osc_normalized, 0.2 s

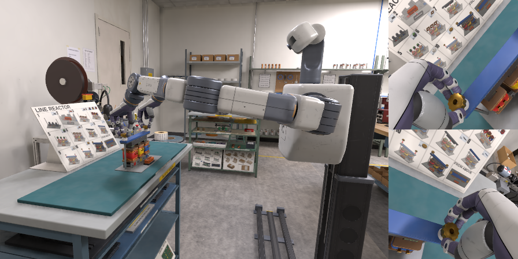R 746 -119 1029, -1 0 -100, 96 -26 -1, 20, tips 15 31 123, 25 65 125, 5 66 124, -10 41 61, -21 39 55. L 749 93 1030, -1 1 -100, -94 34 1, 20, tips 16 -30 123, 24 -66 125, 6 -65 124, -10 -40 59, -21 -40 53. Base. Camera 277 977 1223, 20 -96 -18, -98 -21 2

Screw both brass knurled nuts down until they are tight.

[0.000, -0.001, 0.002, -0.005, -0.012, -0.464, 0.90, 0.000, 0.000, 0.000, 0.000, 0.000, 0.000, 0.000, 0.000, 0.000, 0.001, -0.001, -0.017, -0.003, 0.000, -0.009, 0.003, 0.003, 0.001, -0.008, 0.006, -0.467, 0.90, 0.000, 0.000, 0.000, 0.000, 0.000, 0.000, 0.000, 0.000, 0.000, 0.000, 0.000, 0.000, 0.000, 0.000, 0.000, 0.000, 0.000, 0.000]
